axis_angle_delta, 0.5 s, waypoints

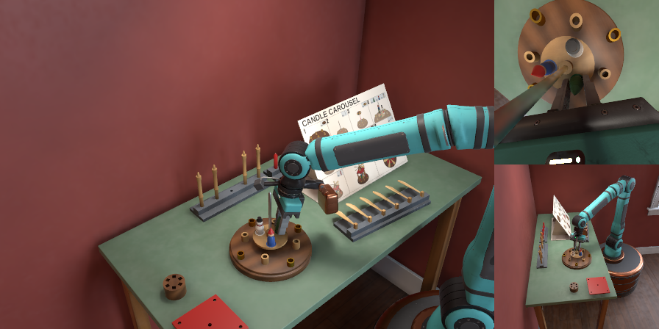R 511 306 76, 10 18 -98, 86 -51 -1, 25. Camera -178 1022 961, 63 -55 -56, -68 -74 -4

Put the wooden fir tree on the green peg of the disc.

position: 0.0 0.0 -0.1; gripper: 3.7
